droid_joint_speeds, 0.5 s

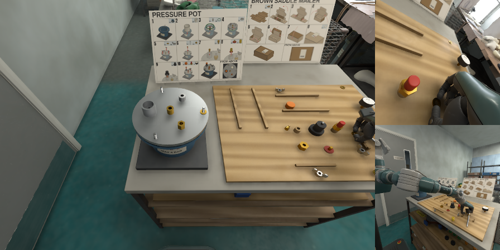R joints 76 85 -97 74 79 -35 24, 498 -624 7, 0 -1 -100, 90 -44 1, 5, tips 18 32 106, 18 61 107, 7 43 71, -10 40 63, -21 39 57. Torso joints 656. Base. Head 0 52. Camera 127 -6 540, 62 0 -78, 0 -100 0

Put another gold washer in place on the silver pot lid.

[0.05, 0.04, 0.06, 0.06, -0.02, -0.11, -0.02, 1.00, 0.001, 0.004, -0.002, 0.001, -0.004, -0.002, 0.000, 0.000, -0.009, 0.000, 0.001, -0.008, 0.001, 0.002, -0.005, 0.000, 0.000, 0.000, 0.000, 0.00, 0.00]
